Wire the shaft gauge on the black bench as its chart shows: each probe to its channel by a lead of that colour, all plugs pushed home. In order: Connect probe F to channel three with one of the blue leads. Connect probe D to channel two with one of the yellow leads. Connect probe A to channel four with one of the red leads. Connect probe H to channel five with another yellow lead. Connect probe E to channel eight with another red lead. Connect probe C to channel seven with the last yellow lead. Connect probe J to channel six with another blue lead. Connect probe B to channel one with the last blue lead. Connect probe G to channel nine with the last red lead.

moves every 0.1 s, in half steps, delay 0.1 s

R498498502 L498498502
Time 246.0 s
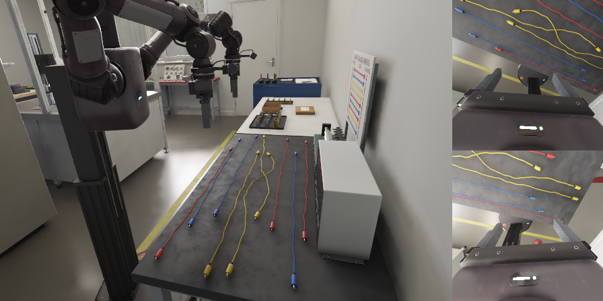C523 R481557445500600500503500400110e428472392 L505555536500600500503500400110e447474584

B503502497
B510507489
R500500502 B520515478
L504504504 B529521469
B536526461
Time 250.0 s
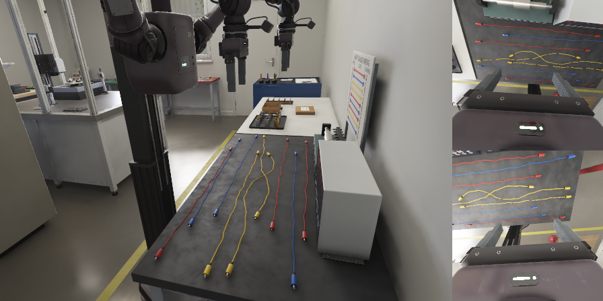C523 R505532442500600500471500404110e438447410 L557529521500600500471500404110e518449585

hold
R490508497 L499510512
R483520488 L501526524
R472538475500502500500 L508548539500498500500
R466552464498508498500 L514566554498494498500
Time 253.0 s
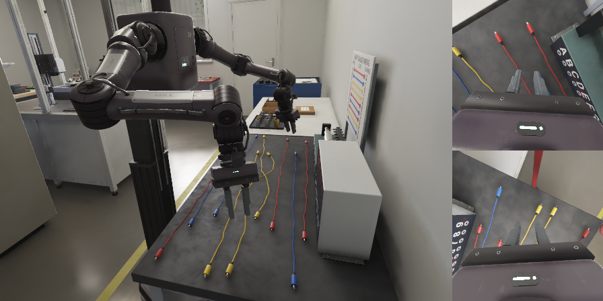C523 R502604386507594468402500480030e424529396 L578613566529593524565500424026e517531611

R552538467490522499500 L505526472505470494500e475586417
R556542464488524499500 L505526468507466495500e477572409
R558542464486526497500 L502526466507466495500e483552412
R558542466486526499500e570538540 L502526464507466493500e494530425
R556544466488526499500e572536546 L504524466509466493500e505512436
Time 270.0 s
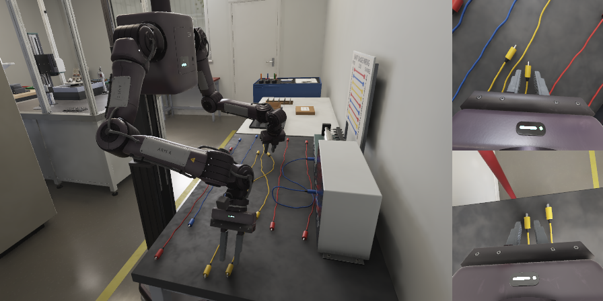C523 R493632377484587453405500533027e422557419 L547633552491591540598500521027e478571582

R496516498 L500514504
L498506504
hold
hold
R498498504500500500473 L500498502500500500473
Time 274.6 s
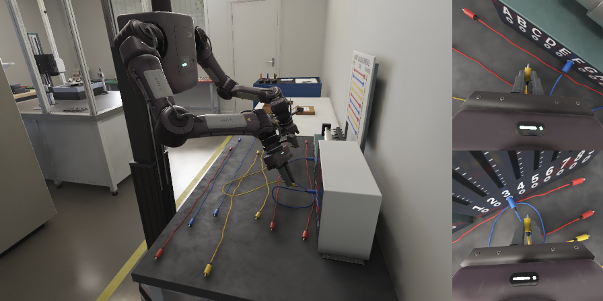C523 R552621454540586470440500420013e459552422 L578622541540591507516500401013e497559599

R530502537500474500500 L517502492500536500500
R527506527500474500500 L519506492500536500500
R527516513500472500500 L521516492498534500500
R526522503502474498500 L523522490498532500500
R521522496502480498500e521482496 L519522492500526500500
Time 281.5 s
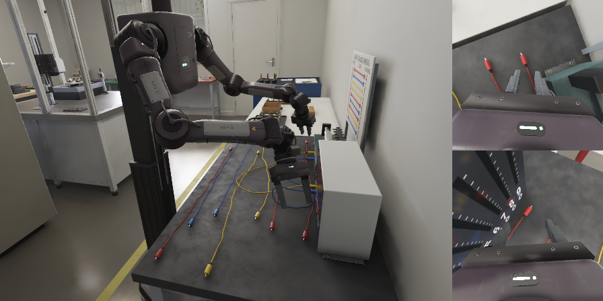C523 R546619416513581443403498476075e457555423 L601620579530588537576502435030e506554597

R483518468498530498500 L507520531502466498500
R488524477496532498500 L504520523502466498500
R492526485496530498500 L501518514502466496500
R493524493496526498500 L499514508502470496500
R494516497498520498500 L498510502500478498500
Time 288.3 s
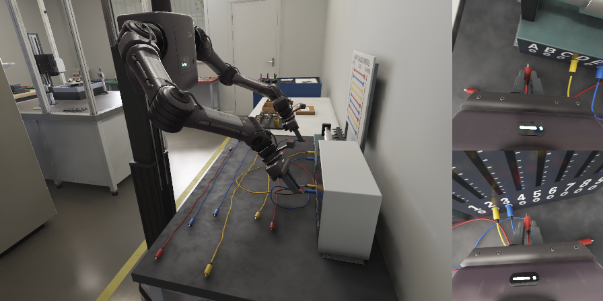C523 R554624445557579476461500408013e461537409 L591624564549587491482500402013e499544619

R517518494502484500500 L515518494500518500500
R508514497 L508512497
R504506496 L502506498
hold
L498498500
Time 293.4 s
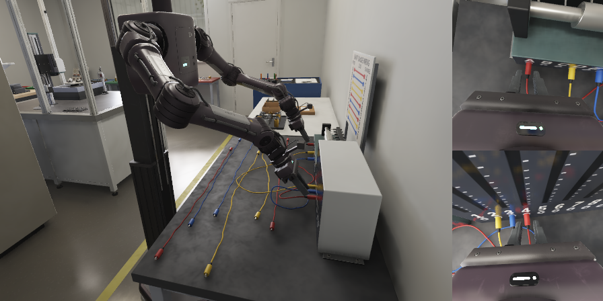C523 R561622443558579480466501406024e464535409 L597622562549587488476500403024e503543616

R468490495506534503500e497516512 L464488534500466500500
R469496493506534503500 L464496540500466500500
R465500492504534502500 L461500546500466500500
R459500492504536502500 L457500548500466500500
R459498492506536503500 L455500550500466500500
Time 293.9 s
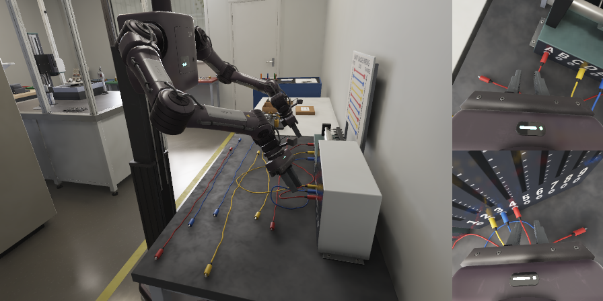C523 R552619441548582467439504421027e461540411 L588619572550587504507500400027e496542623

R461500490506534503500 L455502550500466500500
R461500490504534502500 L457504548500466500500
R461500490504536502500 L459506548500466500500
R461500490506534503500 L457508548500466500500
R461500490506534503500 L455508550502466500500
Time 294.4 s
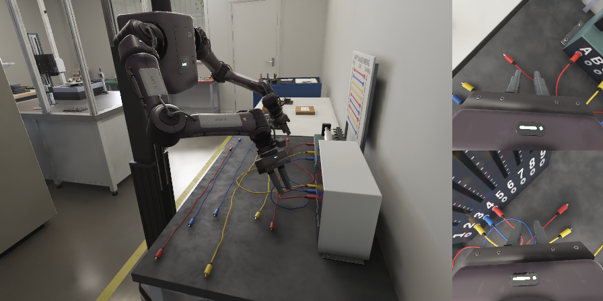C523 R541619439533584457416506447027e454551418 L576620586546587519540499408027e489540628

R461498490504536502500e467550551 L455508550502466500500e483502506
R459498490504536502500e462546552 L457508548500466500500
R459500490504534502500e469536547 L457508548500466500500
R461500490504534502500 L455508548500466500500
R461498490504534502500 L457508548502466500500
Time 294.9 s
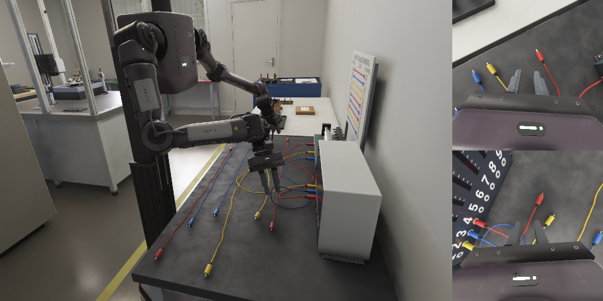C523 R530619436515587454403505478027e444564431 L564623600537587533567499426027e482540631

R461498490504534500500 L457508548502466500500
R465504490504534500500 L459508542500466500500
R469512491506536503500 L466506537500466500500e464538478
R475520493506536503500 L473508529500466500500e462550464
R481526494504534502500 L478508522502466500500e469552454
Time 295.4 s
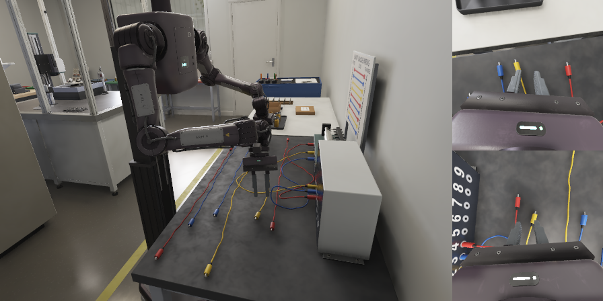C523 R521621434498590456401504512027e438569442 L553625613525587543588499452027e473546629

R486528497504532502500 L484506514502468500500e479550450
R492526497504530502500e511502507 L491506505500470500500e487544450
R496516498504522500500e508500501 L496504502500478500500
R498508498502512500500e506498501 L496500500502488500500
R498504500500506500500
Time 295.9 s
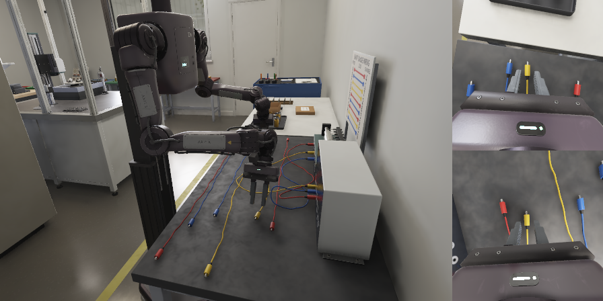C523 R518627433484591462408500540027e440570445 L550628616511587548598500479027e467558617

hold
hold
R496510496 L500510502500496500500
R495522491 L501522506500494500500
R497530488 L503528508500494500500
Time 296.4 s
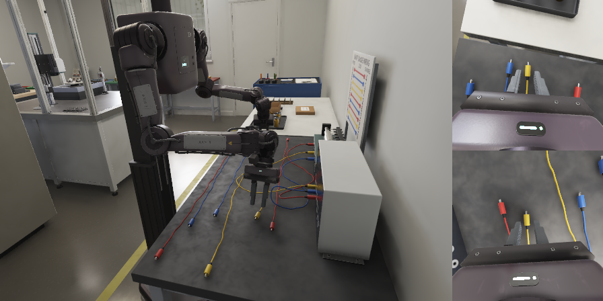C523 R518629433482591463410500543027e440569444 L550629617509586549598500482027e468558617

R495532487 L503530508500494498500
R495526491502502498500 L499524508
R497514494 L497512506
R496506498 L496504502
hold
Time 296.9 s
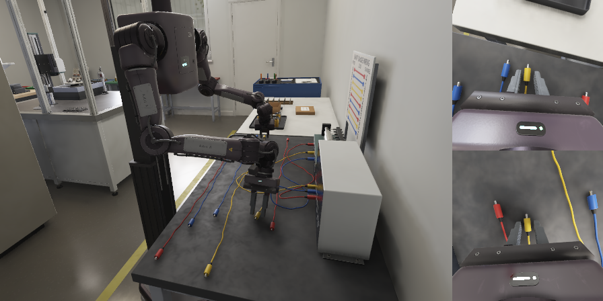C523 R517636430482591464410500543027e440569442 L551636619507586550599500486027e471556619

hold
R498498498500500500473 L500498498500500500473
hold
hold
hold
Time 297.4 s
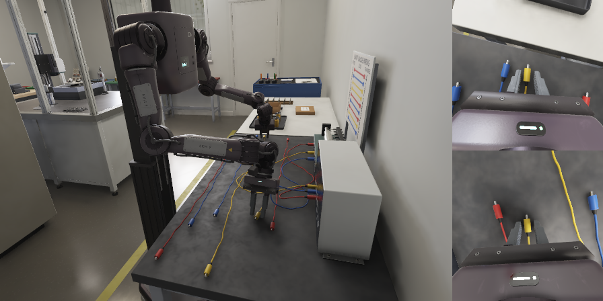C523 R517637430482591464410500543027e440569442 L551637619507586550599500486027e471556619

hold
hold
hold
hold
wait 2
R498486500500498500500 L496484500500502500500
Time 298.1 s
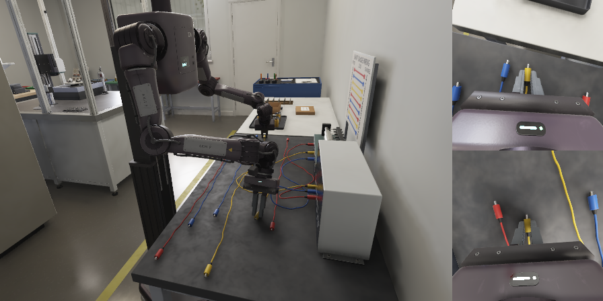C523 R517637430483592464410500543012e440569442 L551636619507586550599500486012e471556619

R498470500500496500500 L496468498500504500500
R500454500500488500500 L499452490500512500500
R502442500500478500500 L501442476500520500500
R508446501500472500500 L504446458500526500500
R514462501500470500500 L508460439500532500500
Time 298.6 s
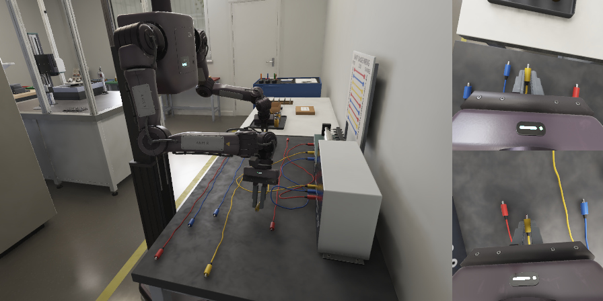C523 R518627431487592462406500534012e438569443 L551627617512587548597499477012e467558618

R522478502498468500500 L512476421500534500500
R528490503500466500500 L516488407500534500500
R528498503500466500500 L517496399500532500500e543500492
R526498505500466500500 L515498397500532500500
R526498505500466500500 L515498399500534500500
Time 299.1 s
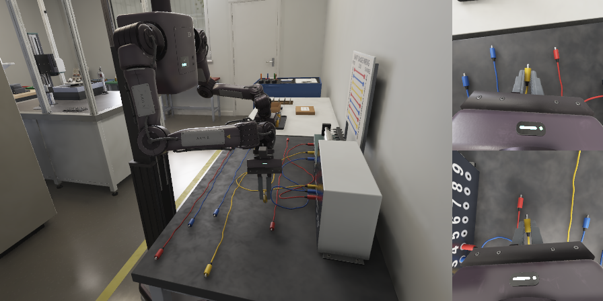C523 R525621432499591459400500503012e439568440 L555621594527587543585500448012e472558616

R526498505502468500500 L515498399498534500500
R526500505502468500500 L515498399498534500500
R526498505500466498500 L515498399500534500500
R526498505500466500500e525482472 L515498399500534500500
R528498505500468500500e527482473 L515498399498532500500
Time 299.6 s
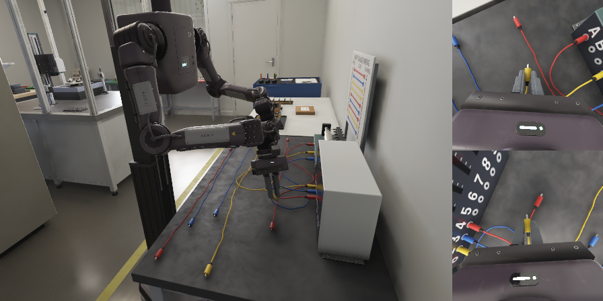C523 R533621433512591461404500471012e442566435 L560621566539586532564500423012e485558612

R528500505500468500500e523482472 L515498399498532500500
R526500505500466500500 L515496399498534500500e560492460
R526496505502466500500 L515496399500534500500e559488456
R525498507502468500500 L515498399500534500500e551488451
R528498505500468498500 L515498399498534500500e550488449
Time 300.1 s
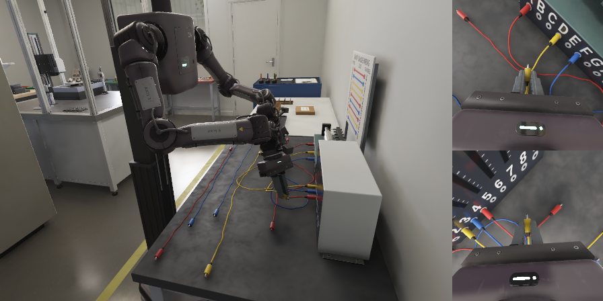C523 R541621435523591467419500442012e448560427 L565621537547586518536500407012e500556602

R527498507500466498500 L514496403498534500500e548486449
R524496504500466500500 L513496411498534500500
R520498504500466500500 L512498423500532500500
R520502504500466500500 L513502437500532500500
R520506502500468500500 L513508451498534500500
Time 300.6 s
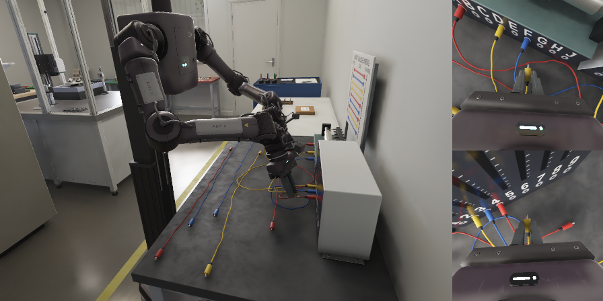C523 R548622436533591476442500419012e452554420 L570621511550587502504500400012e512552589

R522514500500468500500 L517516468498534500500
R522522498500468498500 L520522482498532500500
R519522496500476498500 L519522492500524500500
R515518495500484500500 L517518496500516500500
R510512497 L510510497
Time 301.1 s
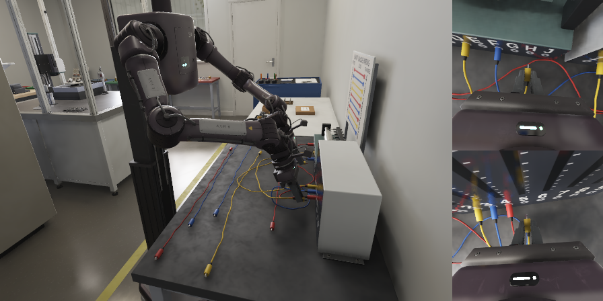C523 R555626435539591486468500405012e455550417 L575626502548587488475500403012e517547586

R506504499500498500500 L504506500498502500500
hold
R498498502
L498498502
hold
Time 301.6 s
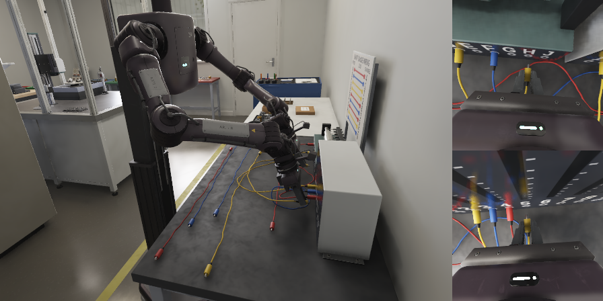C523 R557628435539591488471500404012e456550417 L577628502548586485471499404012e518547585

hold
hold
R498498502
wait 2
R506498501 L508498501
R514496499 L516500500e510492481
R517496496 L519500496
R519496494 L517498496
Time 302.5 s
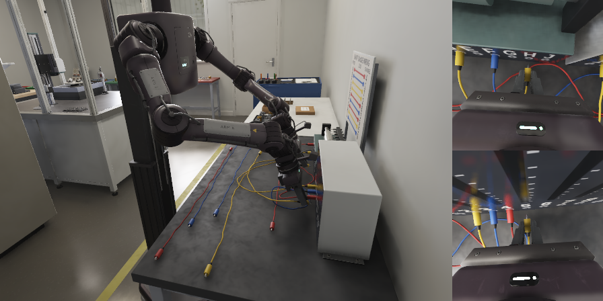C523 R558628434539591488471500404012e458550418 L579628502548586485471499404012e519546584

R519498496 L517498496
R517498496 L519498496
R521498496 L521498494
R527498495 L527498493
R527498495 L527498493
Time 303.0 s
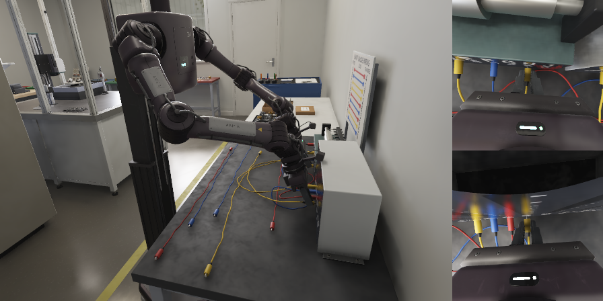C523 R562628433538592488471499404012e462549421 L582628500547587485471500404012e520545580

R527498495 L525498493
L519498494
hold
hold
R512498499 L512498497
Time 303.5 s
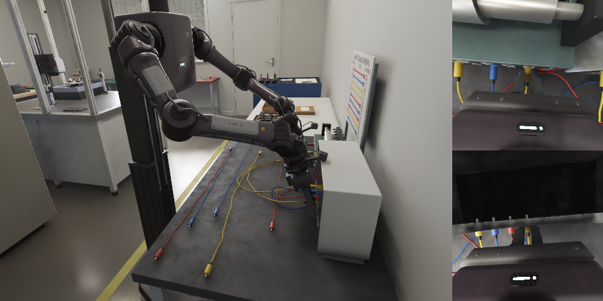C523 R563628433537592488471499404012e465549422 L584628500547587486471500404012e520545578

R506498501 L504498498
R502498502 L500498500
R498498504 L498498502
L498498502
hold
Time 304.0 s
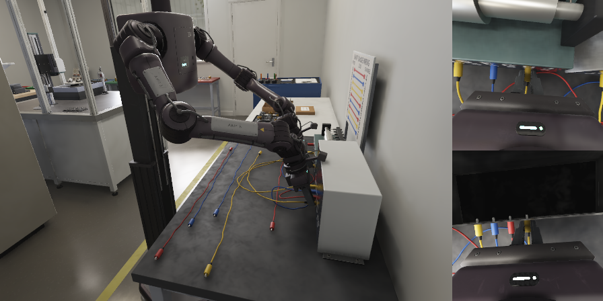C523 R563628433538592488471499404012e462549421 L584628500547587485471500404012e520545580

hold
R500498504500500498512 L498498502500500500512
hold
hold
hold
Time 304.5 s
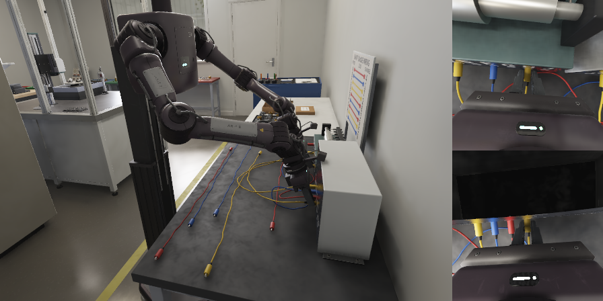C523 R563628433539591488471499404012e462549420 L583628500547587485471499404023e520545580

hold
R496498502
hold
hold
hold
R494490501e505492494 L494490503
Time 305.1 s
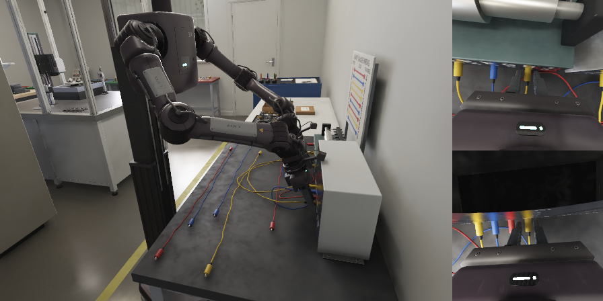C523 R563628433539591488471500404024e461549420 L583628500548587485471500404024e520545581

R487480505 L487480505
R479466506500506500500 L481468510500494500500
R471460507500512500500 L476460518500486500500
R472466501498522500500 L480464534500478498500
R472478497498530498500 L487478549500470500500e490506517
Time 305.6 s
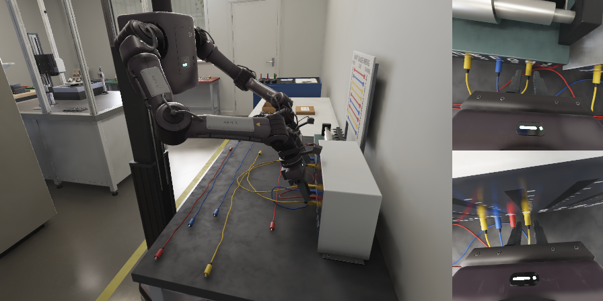C523 R559622434539591486467500406024e458549417 L580622502548587488476499403024e519546585

R474488495498534498500 L497490568500466500500e488506523
R473496489498536500500 L499496582500464500500e483508530
R473498487496536500500 L502500593500464500500
R469498487496534500500 L502498599502466500500
R467498487498534500500 L500498600502466500500
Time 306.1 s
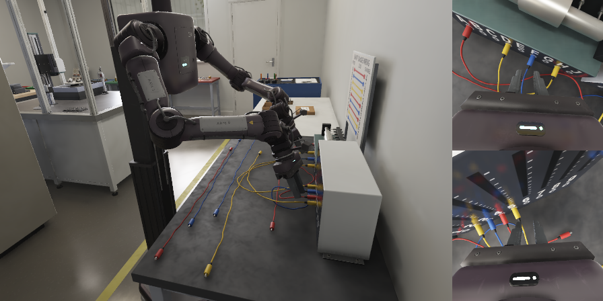C523 R552619431533590472438498421024e454553420 L579619522550587503508499400024e514548594

R467498485498534498500 L501498601500466500500e478502536
R467500485498534498500 L501500601500466500500e481500532
R467500485496536500500 L502498599500464500500e479502528
R469500485496536500500 L502498599500464500500
R469498485498534498500 L501498601502466500500
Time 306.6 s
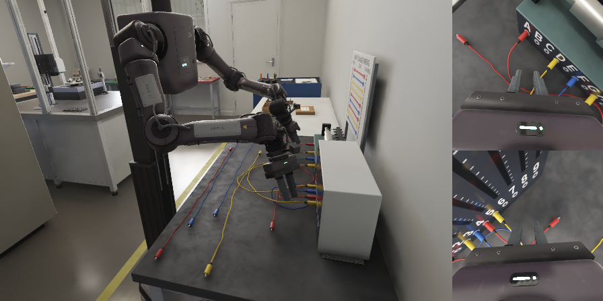C523 R543619427522589461416498446024e450558424 L580619550546587520541499409024e506549605

R467498485498534498500 L502500599502466500500
R467498485498534500500 L502498599502464500500
R467500485498534500500 L500500599500464500500e490496517
R467500485496534500500 L500506597500466500500
R471504485496534498500 L501512589502466500500
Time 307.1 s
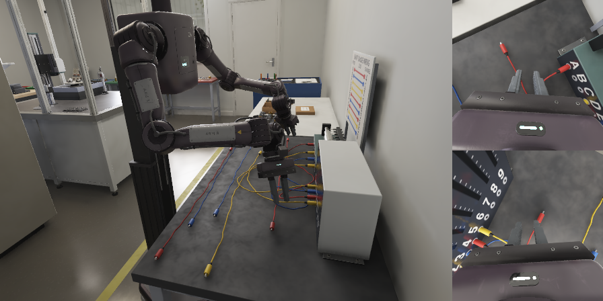C523 R535619423509588454403498477024e446563431 L580619578536587534569500427024e500549612

R475510487498536498500 L500518576502466500500
R479520488498536500500 L500520558500466498500
R485526492496534500500 L499520544500466498500e500516478
R488528495496532498500 L499518528500466500500e503520468
R492524497498530498500 L497516514500468500500e506520464
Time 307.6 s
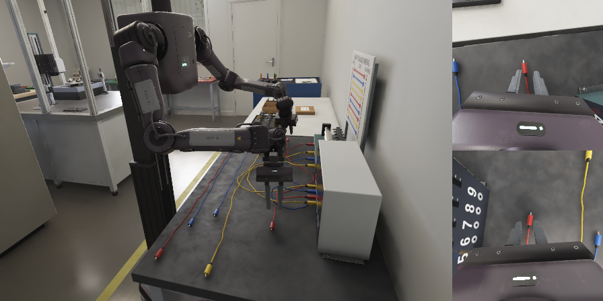C523 R529624419493587451401499511024e446564434 L581624598523587544589500454024e499551611

R496516498500522498500 L498508504502478498500e505514472
R498510500500512500500 L496504500502488500500e504508482
L496500500
hold
R496498498500500498500
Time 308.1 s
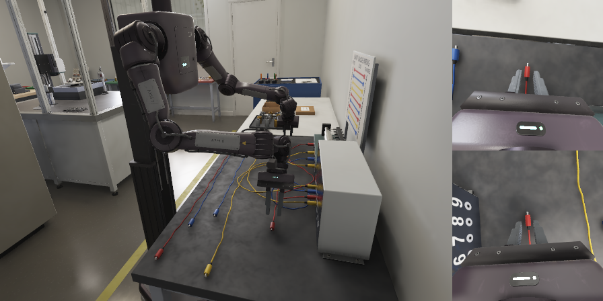C523 R528628419485587452404500529024e450564435 L581628599514586548596501471024e499554605

hold
hold
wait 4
R498500498
hold
hold
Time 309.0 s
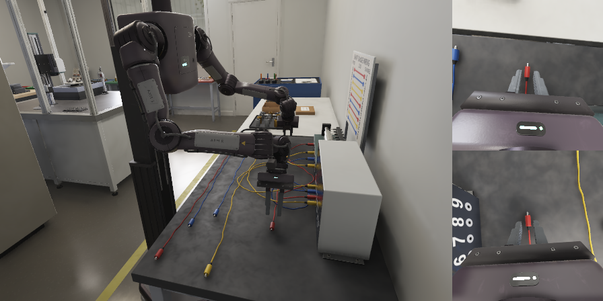C523 R528628419486587452404500529024e449564435 L581628600514586548596500471024e499554606

R498498500
R496504500 L498504500
R494514495 L498516502498498498500
R493524491 L499524506498496498500
R493530489 L499530508
R495530489500500502500 L499528506
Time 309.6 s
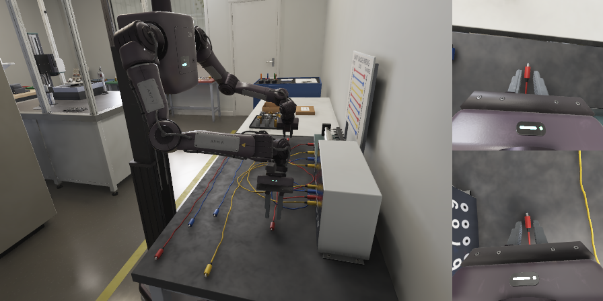C523 R528631418486587452404500529024e450563434 L581631600514587548596500472024e500554606

R497520492 L500520504
R496508496 L500510502
R496502500500500498500
hold
hold
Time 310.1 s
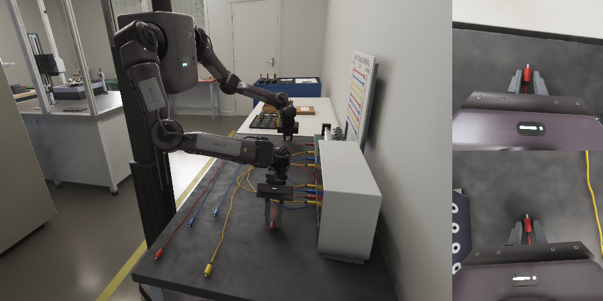C523 R527636416485587452404500529024e451563433 L582636602514587548596500472024e501553606

R498498498500500500476 L496498500500500500476
hold
R498498500
hold
hold
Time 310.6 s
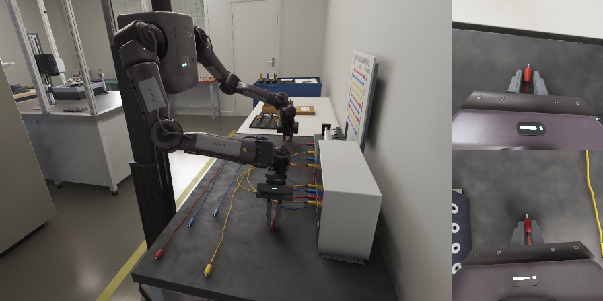C523 R527636416485587452404500529013e451563433 L582636602514587548596500472018e501553606

hold
hold
hold
R498486500 L498484498
R498470500500496500500 L498468498500504500500
R498454500500486500500 L497452492500512500500
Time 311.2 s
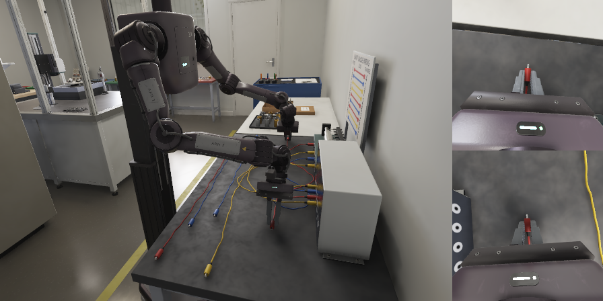C523 R528634416486587452404500528012e450563433 L582634601514587548596500472012e500553606

R498442498500478500500 L496440481500522500500
R502446496500470500500 L493444467502530500500
R507460495500466500500e495496485 L495458453502534500500e499496510
R513478493500466500500 L496476439500536500500e508492505
R517490492500466500500 L498490427500536500500
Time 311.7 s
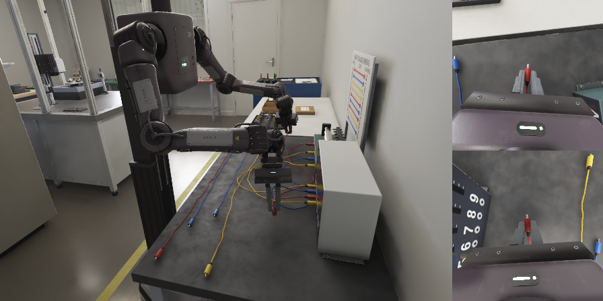C523 R529621416499586450400500502012e445563431 L581621593526586543585500448012e497553610

R517496492500464500500 L496498421500536500500
R515498494500464500500 L494498421500536500500
R513498495500464500500 L494496421500536500500
R513498493502464500500 L494496421500536500500
R513500493502464500500 L494498421498536500500
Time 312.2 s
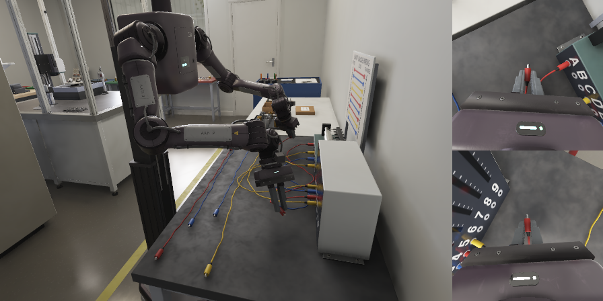C523 R534621414516586452405499468012e444558421 L581621571539586532562500422012e499552610

R515498494500464500500 L496500423498536500500e525486491
R515498494500466500500 L496498423500536500500e527486489
R515498494502464498500 L494498423500536500500e526490485
R515498495502464498500 L494498421500536500500
R513496495500464500500 L494498423498536500500
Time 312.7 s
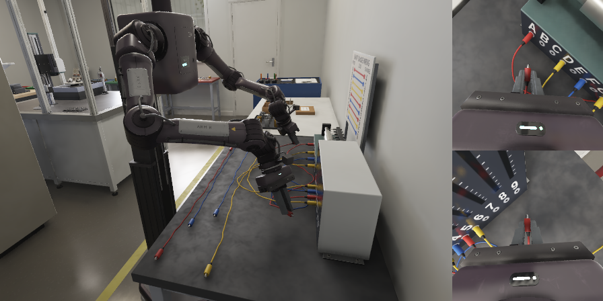C523 R539621412531587461422500437012e442548411 L580621549548586516532501405012e505549608

R513498495500464500500 L495498431498536500500
R512500497500464500500 L496498439500536500500
R512502497500464500500 L499502452500536500500
R515506495500464498500 L504508462500536500500
R517516496500466498500 L513516475500536500500
